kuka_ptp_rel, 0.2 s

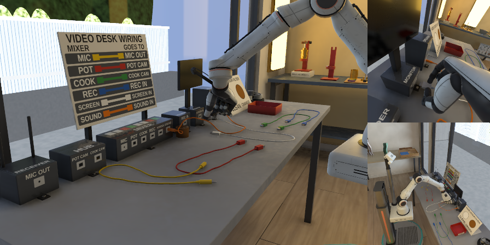R joints -19 33 96 -72 61 126, 731 66 34, 35 5 -93, 16 -99 1, 5, tips 24 48 154, 26 84 157, 9 64 89, -15 62 79, -31 59 72. Torso joints 394. Base. Camera -112 1173 372, 65 -72 -25, -74 -67 0

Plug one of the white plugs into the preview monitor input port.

PTP_REL {A1 -0.50, A2 2.69, A3 -4.41, A4 0.62, A5 4.67, A6 -1.44}
GRIP(0.0)
SET_thumb({thumb_x 0.2, thumb_y 3.3, thumb_z -1.6})
SET_index({index_x 0.3, index_y -4.0, index_z -2.0})
